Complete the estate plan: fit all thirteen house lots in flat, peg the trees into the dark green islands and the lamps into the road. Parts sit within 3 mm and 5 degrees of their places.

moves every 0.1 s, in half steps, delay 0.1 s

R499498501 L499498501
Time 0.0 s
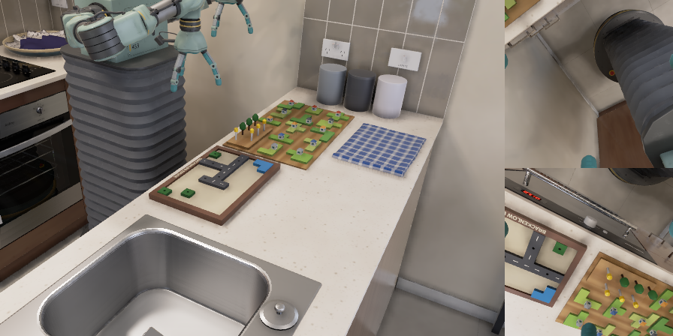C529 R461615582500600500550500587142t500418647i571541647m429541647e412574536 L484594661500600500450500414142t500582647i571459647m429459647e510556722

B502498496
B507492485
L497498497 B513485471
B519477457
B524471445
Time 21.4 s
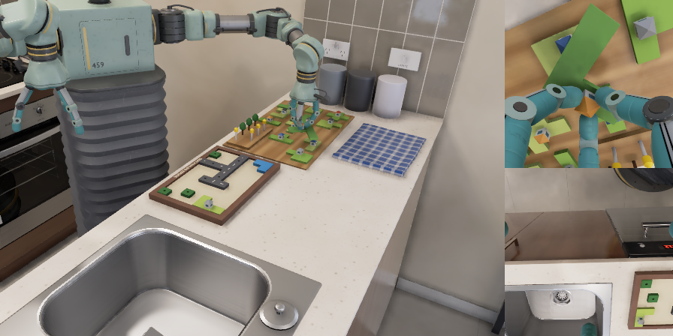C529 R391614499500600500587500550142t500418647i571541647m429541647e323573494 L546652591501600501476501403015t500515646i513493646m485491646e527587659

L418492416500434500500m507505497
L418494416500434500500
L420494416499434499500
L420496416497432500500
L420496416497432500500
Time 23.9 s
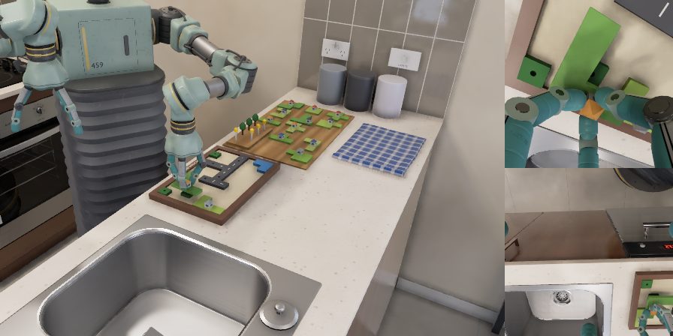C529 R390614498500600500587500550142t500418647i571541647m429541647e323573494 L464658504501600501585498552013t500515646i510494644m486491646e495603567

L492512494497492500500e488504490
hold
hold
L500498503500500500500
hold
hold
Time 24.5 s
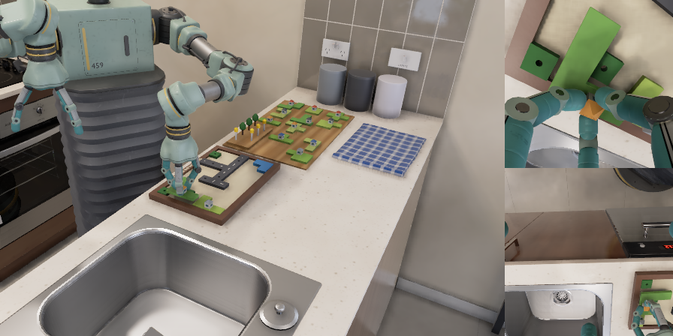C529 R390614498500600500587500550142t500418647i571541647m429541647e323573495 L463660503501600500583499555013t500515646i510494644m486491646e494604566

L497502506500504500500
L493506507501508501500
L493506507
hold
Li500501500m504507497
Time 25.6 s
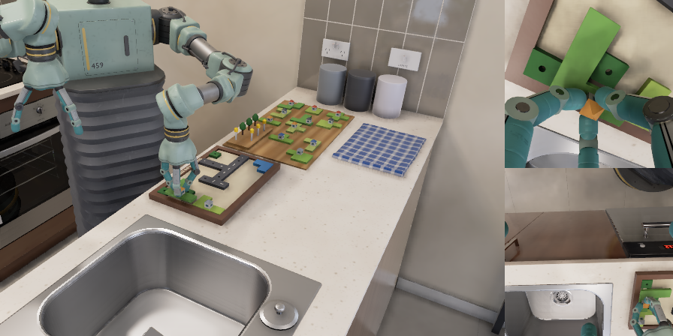C529 R390614498500600500587500550142t500418647i571541647m429541647e323573495 L462661503501600501585499552013t500515646i511495644m486491646e493604566

hold
L501498504
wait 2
L500498503501502501500
hold
L501500504
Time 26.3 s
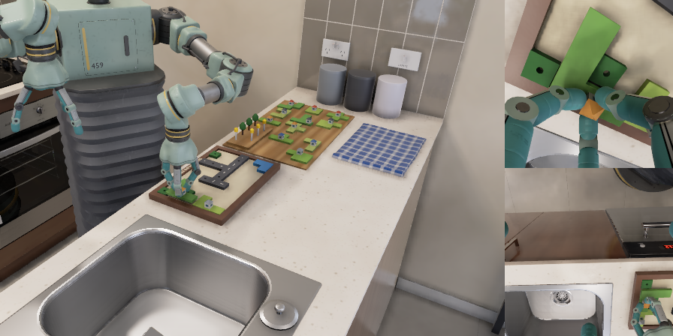C529 R390614498500600500587500550142t500418647i571541647m429541647e323573495 L463661503500600502586499552013t500515646i511495644m486491646e494605566

L501502504
L501506504
L500508503
L500510503
L500510503
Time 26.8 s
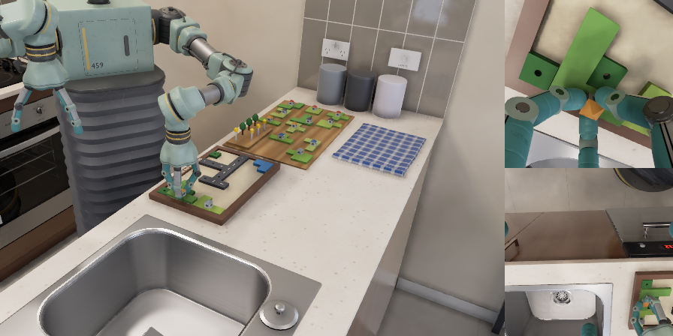C529 R390614498500600500587500550142t500418647i571541647m429541647e323573495 L463663503500600502586499551013t500515646i511495644m486491646e494605566

hold
hold
hold
Lt500497499i499500500m502503499
Lt500501500i499500500m501500500
Lt500502500i501499500m499499500
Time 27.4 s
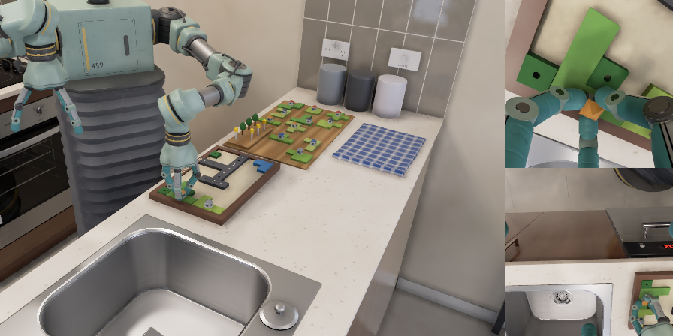C529 R390614498500600500587500550142t500418647i571541647m429541647e323573494 L463664503500600502586499551014t500515646i510494645m486490646e493606566

Lt500503500i503499500m498499500
Lt500504500i504498500m496499499
Lt500508501i507496501m494497500
Lt500509501i507496501m494498500
Lt500509501i506496502m497499501
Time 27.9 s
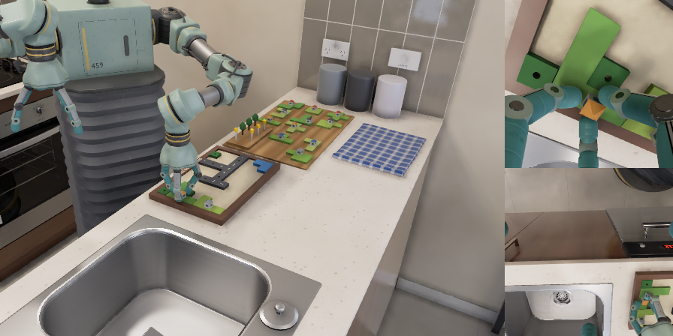C529 R390614498500600500587500550142t500418647i571541647m429541647e323573494 L463664503500600502586499551026t500521646i517491645m480488646e493606566

Lt500507501
Lt500505501
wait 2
L501482504
L503466506t500502501
L508452517500506500500t500499500
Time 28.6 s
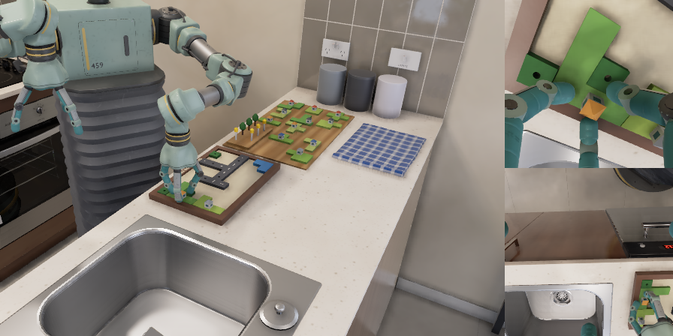C529 R390614498500600500587500550142t500418647i571541647m429541647e323573494 L463664503500600502586499552034t500527647i520489647m479488647e493606566

L514450533501514501500t500497500
L526454561501526501500t500497500
L536460584501536501500
L548468603500544500500t500499500
L551472613500548500500
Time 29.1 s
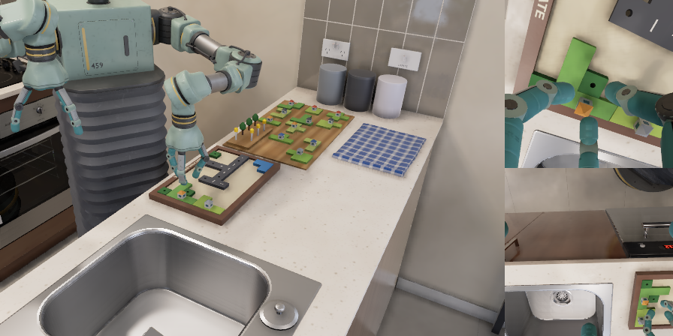C529 R390614498500600500587500550142t500418647i571541647m429541647e323573494 L468653514500600502593499536032t500525647i520489647m479488647e505598576

L551478616501550501500
L550480617501550501500
L550484617501550501500
L551486616501552501500
L551488616501552501500
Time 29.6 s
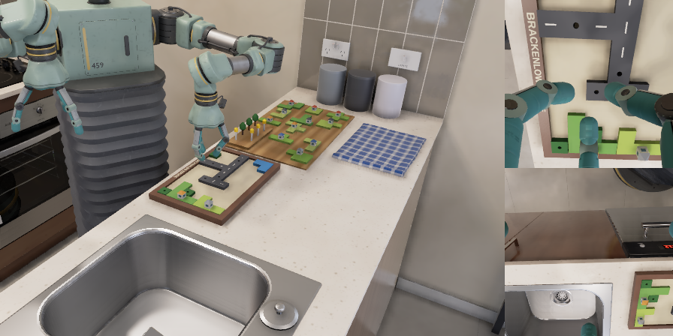C529 R391614498500600500587500550142t500418647i571541647m429541647e323574495 L479649539501600502600499499032t500524647i520489647m479488647e521594598

L553490617500552500500
L551492618500550500500
L550494617501550501500
L551494616501550501500
L551496616501552501500
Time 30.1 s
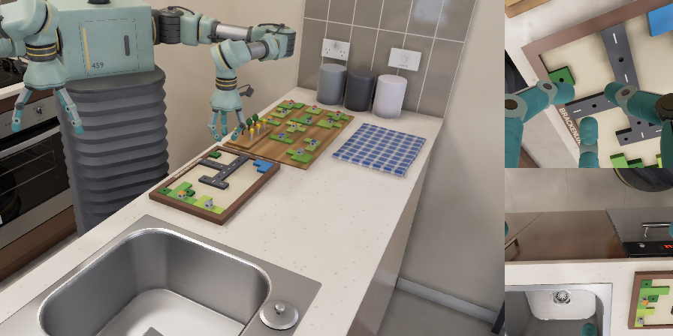C529 R391614499500600500587500550142t500418647i571541647m429541647e323574494 L491648564501600501592500461032t500524647i520489647m479488647e529590626

L551498616500552500500
L548498615500552500500
L548498615500550500500
L550500617500552500500
L551502616500552500500
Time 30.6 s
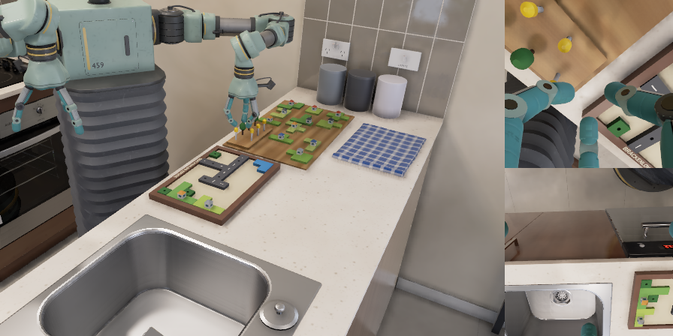C529 R391614499500600500587500550142t500418647i571541647m429541647e323574494 L503648590500600501570500428032t500524647i520489647m479488647e527588659

L551504616500552500500
L550504614500552500500
L550506614500552500500
L547508611500550500500
L545512608500548500500
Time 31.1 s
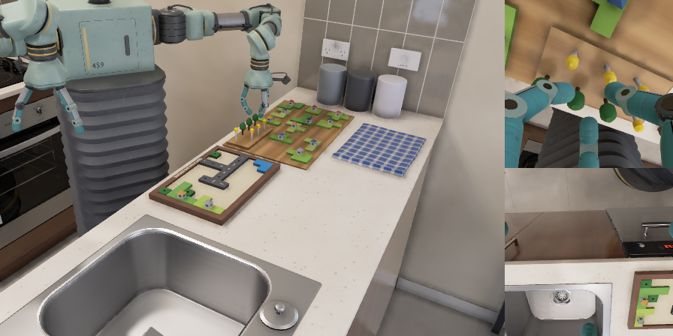C529 R391614499500600500587500550142t500418647i571541647m429541647e323574494 L515649615500600500537500407032t500524647i520489647m479488647e514587688

L541514598501544499500
L537518585501540499500e451494559
L529522568500532500500e463500539
L522526553500524500500
L513530532500514500500
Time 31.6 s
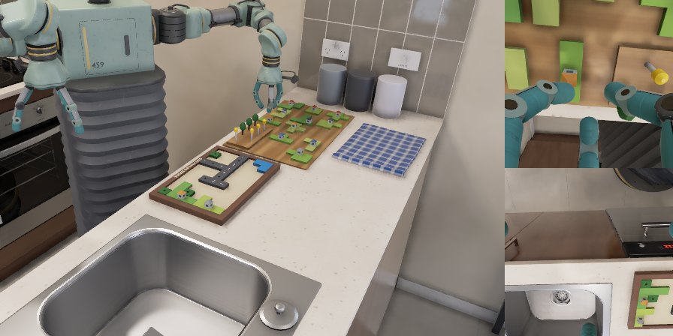C529 R391614499500600500587500550142t500418647i571541647m429541647e323573494 L524654634500600500508500400032t500524647i520489647m479488647e503586702

L505532517
L500522506
hold
hold
hold
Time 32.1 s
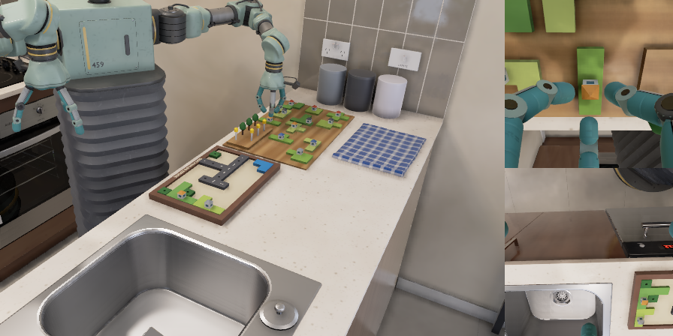C529 R391614499500600500587500550142t500418647i571541647m429541647e323573494 L526659637500600500503500400032t500524647i520489647m479488647e502586702

hold
hold
L496498498
L493498498
hold
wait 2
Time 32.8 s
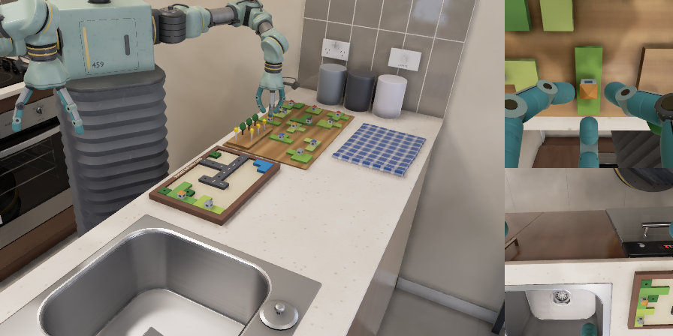C529 R391614499500600500587500550142t500418647i571541647m429541647e323573494 L525659637500600500503500400032t500524647i520489647m479488647e502586702

L500506500500502500500
L501516501
L501522501
L500522500t500495500i496502500m504502500
L499518501t500494500m505503500
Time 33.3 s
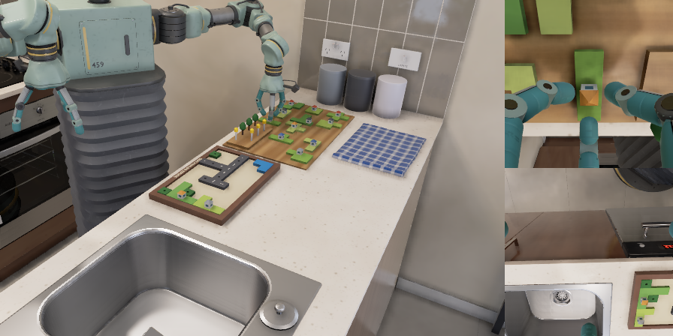C529 R391614499500600500587500550142t500418647i571541647m429541647e323573494 L526662637499600500503500400032t500524647i520489647m479488647e503586702

L497512500t500494500i495502500m505503500
Lt500494500i495503500m505503500
L497500500t500499499i499501499m502501499
L499498501t500496498i495503497m505503497
Lt500495497i493504496m507504496
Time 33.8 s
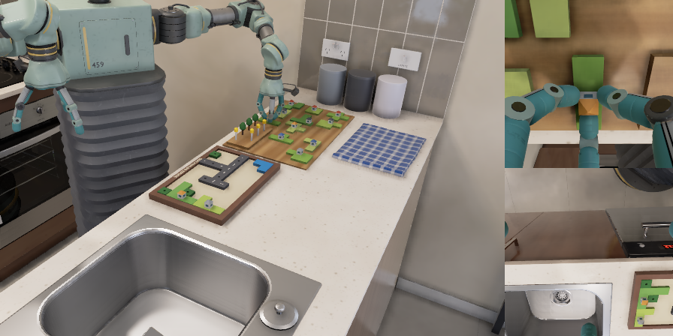C529 R391614499500600500587500550142t500418647i571541647m429541647e323573494 L526665637500600500503500400018t500517646i515491646m486492646e503587701

Li494504497m506503497
Lt500497499i497503499m502501499
hold
L496494501
L496476501
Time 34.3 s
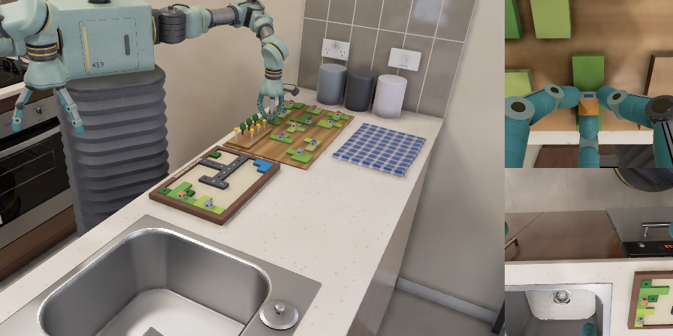C529 R391614499500600500587500550142t500418647i571541647m429541647e323573494 L526665637500600500503500400016t500516646i514491646m487493645e503587701

L497456500
L496438498e496498504
L492432491500496500500
L480434469499488499500
L466444445501478499500
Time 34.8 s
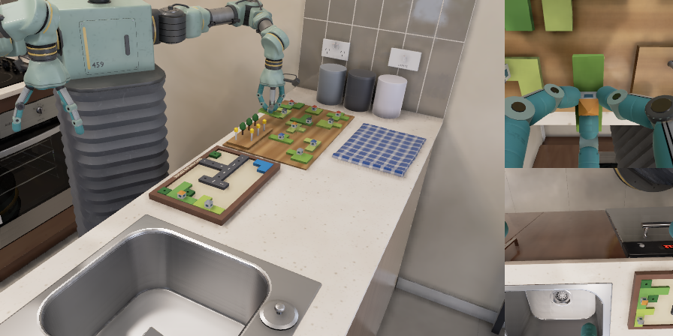C529 R391614499500600500587500550142t500418647i571541647m429541647e323573494 L525655636500600500504500400016t500516646i514491646m487493645e502586702

L449456417501468499500
L438466397501460499500
L432474386500456500500
L429482383500454500500
L428488382500454500500
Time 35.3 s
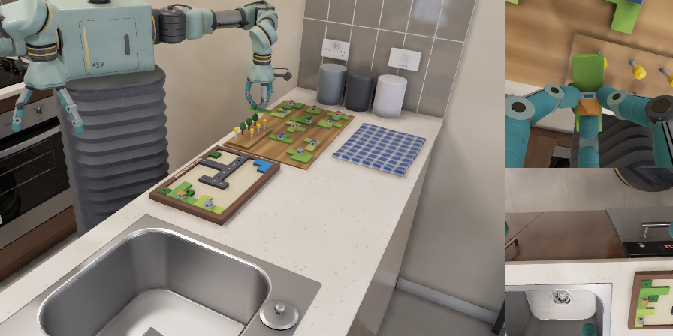C529 R391614499500600500587500550142t500418647i571541647m429541647e323573494 L512646613501600501533501406016t500516646i514491646m487493645e517587683

L428492382499454499500i496504498
L428496382499454499500t500496498i496505497m503502499e560502340
L428498382500452500500i497504498m502501500e547502332
L429500381500452500500t500497499m501501500
L429504381499452499500
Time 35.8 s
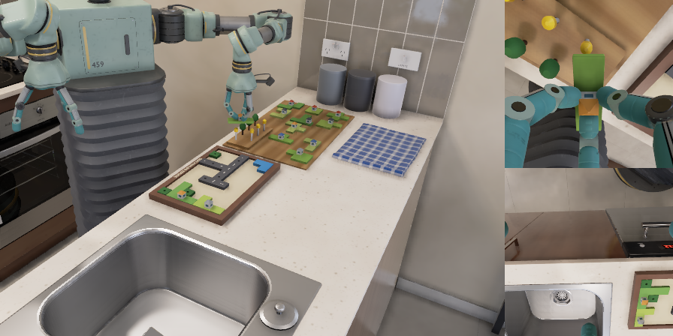C529 R391614499500600500587500550142t500418647i571541647m429541647e323573494 L496646587501600502564500423016t500516646i514492646m487493646e529588648

L428504382499452499500
L429506383499452499500
L429508383499452499500
L429512383499454499500
L429514383499454499500
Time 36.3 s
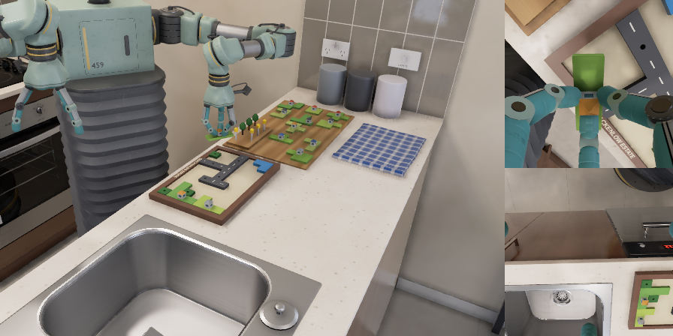C529 R391614499500600500587500550142t500418647i571541647m429541647e323573494 L482648563502600502585499448016t500517646i514492646m487493646e528591619

L429516383499454499500
L430518385499454499500
L433520388497456500500
L438524399497458500500
L445524410499464499500
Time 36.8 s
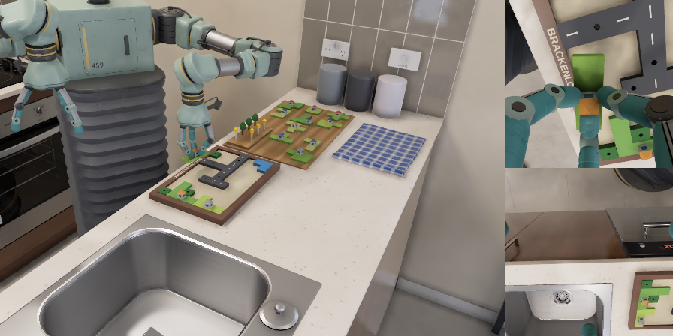C529 R391614498500600500587500550142t500418647i571541647m429541647e323573494 L467652537502600503598499480016t500517646i514492646m487493646e516597589

L454526426499470499500t500495498i497504498m502501499
L465528440499476499500t500496498
L478528461497484500500m501501499
L485526478497490500500
L493518493
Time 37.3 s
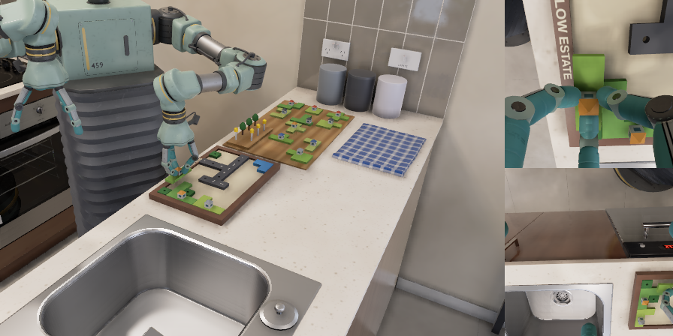C529 R390614498500600500587500550142t500418647i571541647m429541647e323573494 L458659522502600503600498500016t500516646i514492646m487493645e503604574

hold
hold
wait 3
L503498503
L504498504
hold
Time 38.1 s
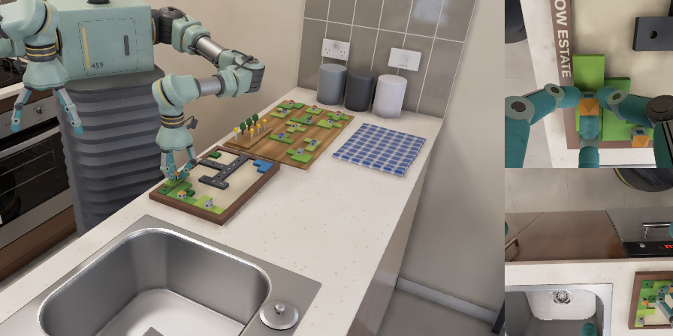C529 R390614498500600500587500550142t500418647i571541647m429541647e323573494 L458661522502600502600498501016t500516646i514492646m487493645e503605574

hold
hold
L500498503500498500500
L500500503499496501500
L500504503
L501504504
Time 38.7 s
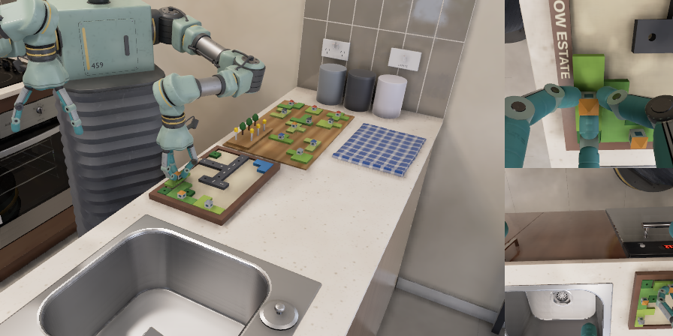C529 R390614498500600500587500550142t500418647i571541647m429541647e323573494 L458661522502600502600498503016t500516646i514492646m487493645e503605574

L501506504
L500508503
L499510501
L499510499
hold
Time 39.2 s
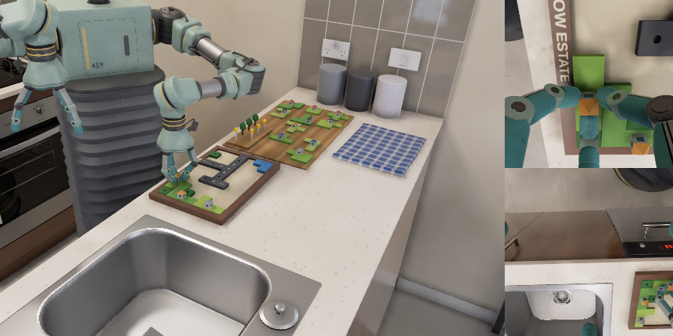C529 R390614498500600500587500550142t500418647i571541647m429541647e323573494 L458663522502600502600498503016t500516646i514492646m487493645e502607575

hold
L500498503
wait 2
Lt500498499i499502499
Lt500499500i500500501m501500500
Lt500502500i501499500m499499500
Lt500503500i502499500m497498500
Lt500504500i503498499m496498500
Lt500505500i505498500m495497501
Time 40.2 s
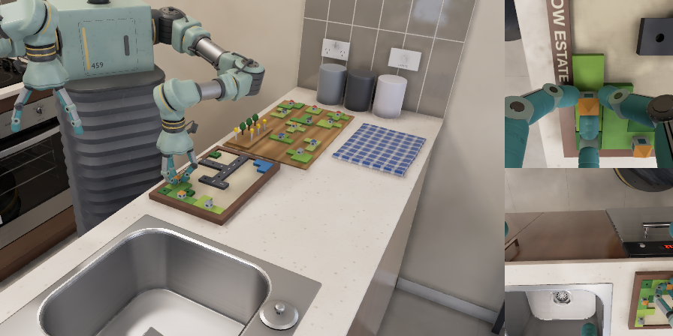C529 R390614498500600500587500550142t500418647i571541647m429541647e323573494 L458664522502600502600498503020t500519646i516491646m486492645e502607575

Lm495497501
Lt500503500
hold
Li501499500m497499500
Lm497499501
Lm498499501
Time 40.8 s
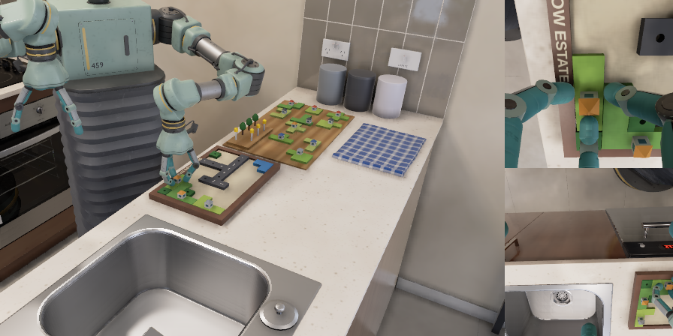C529 R390614498500600500587500550142t500418647i571541647m429541647e323573494 L458664522502600501600498503032t500524646i521488646m480488646e502607575

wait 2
L500480503
L504464504
L518450514500498500500
L537452526500494500500m501500500
L567456544500488500500
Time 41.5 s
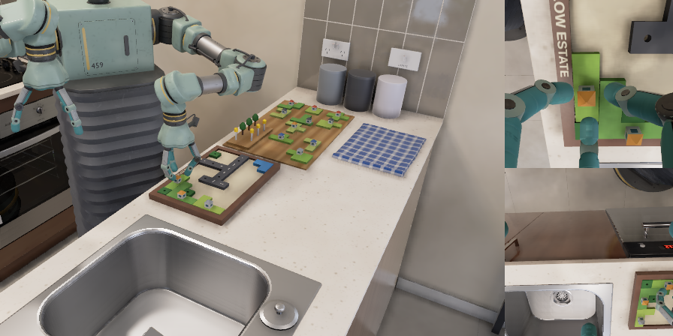C529 R390614498500600500587500550142t500418647i571541647m429541647e323573494 L459658523502600502600498504032t500524646i521488646m479488647e503604575

L595464560499484501500
L614472572499480501500
L624478579499480501500
L628486581500478500500
L628490581500478500500
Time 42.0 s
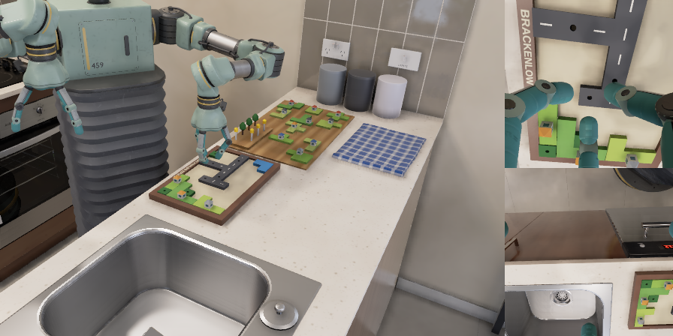C529 R391614499500600500587500550142t500418647i571541647m429541647e323573494 L485652538501600501598499518032t500524646i521488646m480488647e520598598

L628494581500478500500
L628496581500478500500
L628500581500478500500
L627502579500478500500
L627506579500478500500
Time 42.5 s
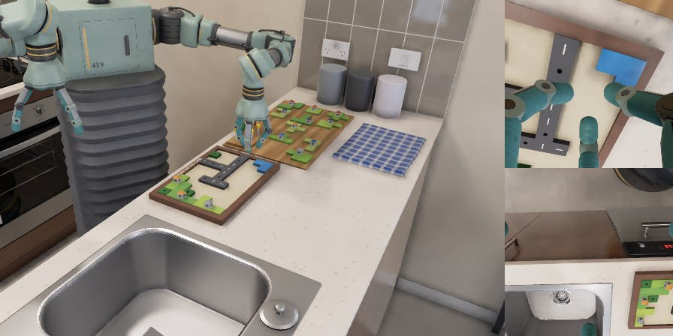C529 R391614499500600500587500550142t500418647i571541647m429541647e323573494 L514651555500600501594500535032t500524646i521488646m480488647e528596623

L625508578500478500500
L616512573500480500500
L606514566499482499500
L589518556499484499500
L574518549500488500500
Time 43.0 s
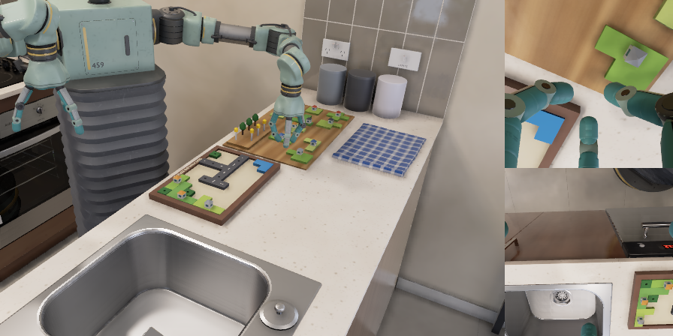C529 R391614499500600500587500550142t500418647i571541647m429541647e323573494 L539655570500600500587500548032t500524646i521488646m480488647e529596640

L554520535500490500500
L536522524
L518516514
hold
hold
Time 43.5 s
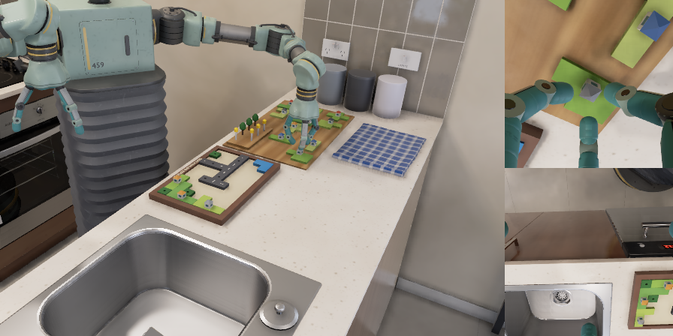C529 R391614499500600500587500550142t500418647i571541647m429541647e323573494 L548659575499600500585501552032t500524646i521488646m480488647e529597643

hold
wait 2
L496496498
hold
L494496500
hold
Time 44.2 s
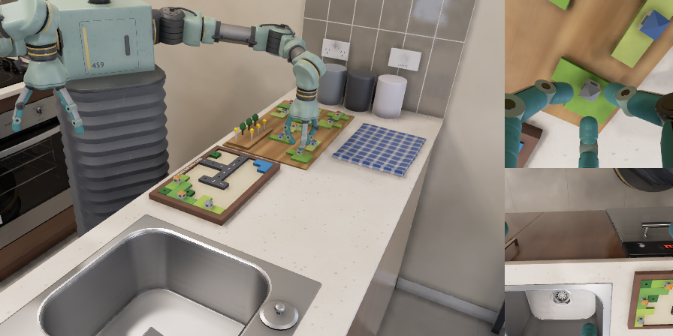C529 R391614499500600500587500550142t500418647i571541647m429541647e323573494 L547659574499600500585501552032t500524646i521488646m480488647e529597643

hold
hold
L499506501
L500516500
L500524500
L499524501500498497500t500497501i497502501m504502500
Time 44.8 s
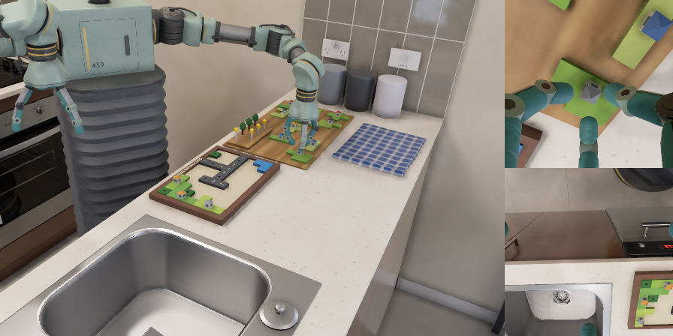C529 R391614499500600500587500550142t500418647i571541647m429541647e323573494 L547661575499600500585500552032t500524646i521488646m480488647e529598643

L499518501t500490501i492505501m505503500
L497512500t500495500i496502500
L497504500500500500500t500494499i494503499m505503499
Li497502498m503502498
L499498501t500494498i493504497m506504497
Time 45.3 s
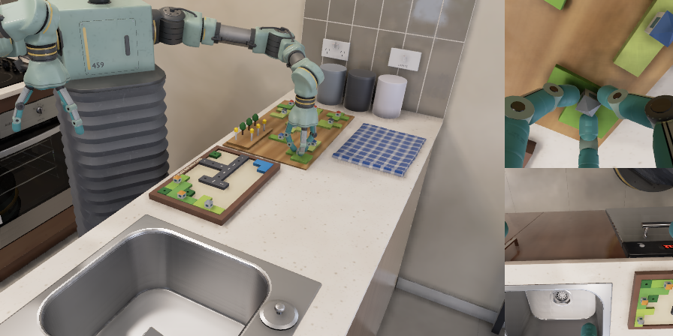C529 R391614499500600500587500550142t500418647i571541647m429541647e323573494 L548665574500600500585500553018t500517647i514491647m485491647e529599642

Li494504497m506504497
Lt500494497
Lt500496498i498501499m504503498
hold
L496494501
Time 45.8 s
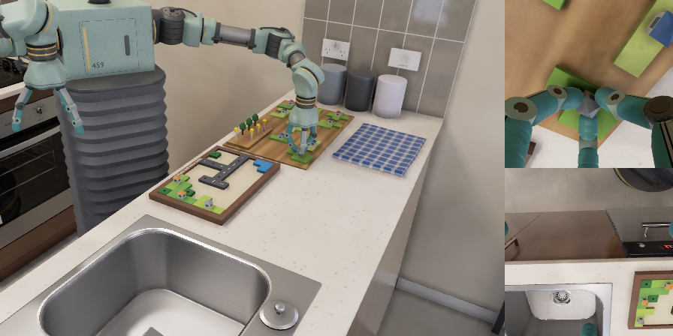C529 R391614499500600500587500550142t500418647i571541647m429541647e323573494 L548665574500600500585500553015t500515646i512493646m486491646e529599642

L496480501
L494464497500502500500
L487456485500510500500
L475456469500520500500
L459460446500534500500
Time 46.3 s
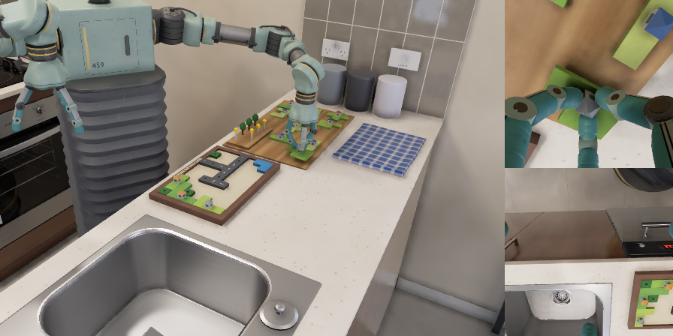C529 R391614499500600500587500550142t500418647i571541647m429541647e323573494 L546660573500600500587500550015t500515646i513492646m486491646e529597641

L445466428500544500500i497501499m503504498
L436472415500552500500
L431478409499556501500
L429482408497558500500
L429486408497558500500
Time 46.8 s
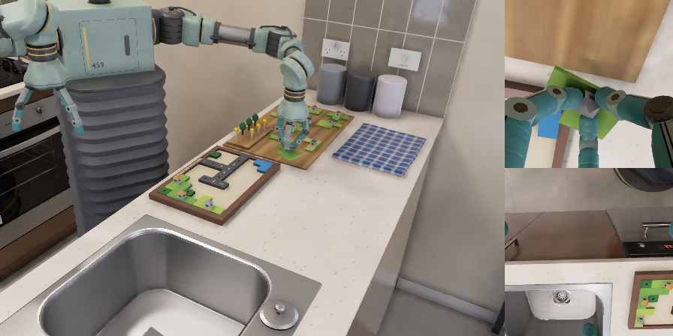C529 R391614499500600500587500550142t500418647i571541647m429541647e323573494 L534654556500600500599500516015t500515646i512492646m485491646e528595625

L429490408499558499500
L429494408500558500500
L429496405497558500500
L429496405497558500500
L431500406497560500500
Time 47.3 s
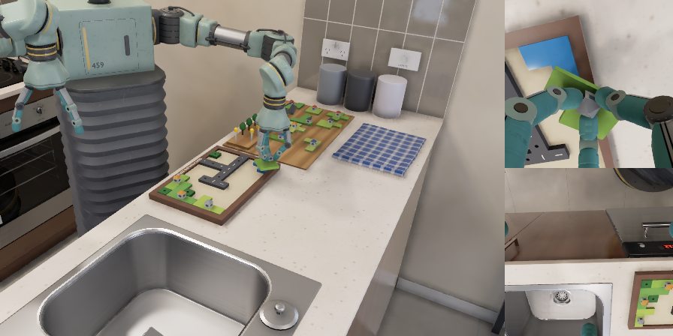C529 R391614499500600500587500550142t500418647i571541647m429541647e323573494 L519653535499600499596500472015t500515646i512492646m485491646e523594604

L431502406499558499500
L432506411499558499500
L433508412497556500500
L439510421497550500500
L445512428497544500500
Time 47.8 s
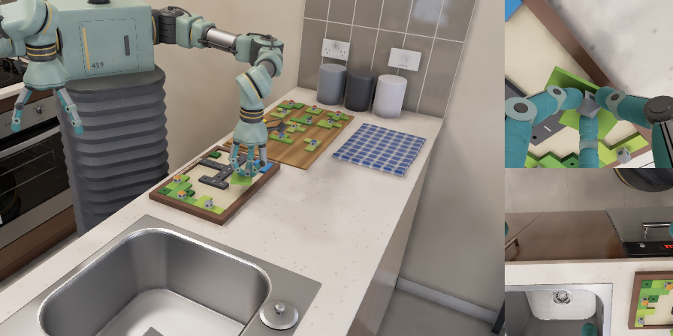C529 R391614498500600500587500550142t500418647i571541647m429541647e323573494 L504654514499600499574500433015t500515646i512492646m485491646e513593584

L455514441499538499500i499502499m504504498
L465518453499530499500
L476522471499520499500
L485522484499512501500
L493516495
